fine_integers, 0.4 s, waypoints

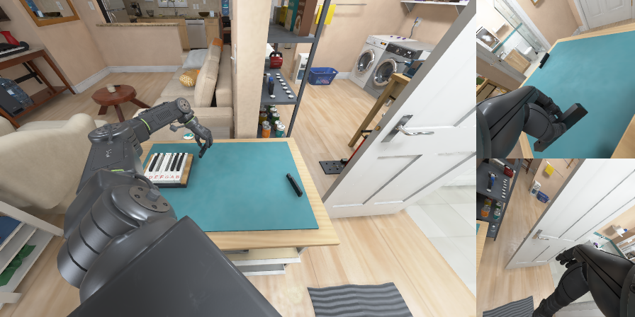R 516 -212 1414, 0 -1 -100, 100 0 0, 81, tips 13 -10 103, 18 89 104, 3 90 105, -11 90 102, -24 88 86. L 423 553 926, -3 5 -100, -44 90 6, 7, tips 13 -27 104, 18 -46 106, 3 -47 105, -10 -47 102, -23 -43 91. Base. Head 42 46. Camera 112 60 1433, 52 46 -72, 67 -74 0
51573,-21170,141422,22183,22204,-68,8060,1256,-1038,10328,1774,8900,10427,332,8962,10528,-1054,8991,10218,-2366,8785,8576,42259,55340,92582,7093,-30386,-876,671,1308,-2747,10414,1849,-4648,10556,287,-4708,10491,-1009,-4717,10202,-2302,-4301,9142,0,0,0,7310,8020

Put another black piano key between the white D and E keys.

51960,-21986,141137,22230,22244,-28,8060,1252,-1034,10329,1776,8898,10428,330,8961,10528,-1056,8989,10218,-2367,8783,8577,42519,54788,92792,7087,-30374,-967,0,1374,-3963,9992,1748,-3815,10245,317,-4360,10338,-1000,-4637,10176,-2300,-4298,9142,-844,827,652,7305,8019
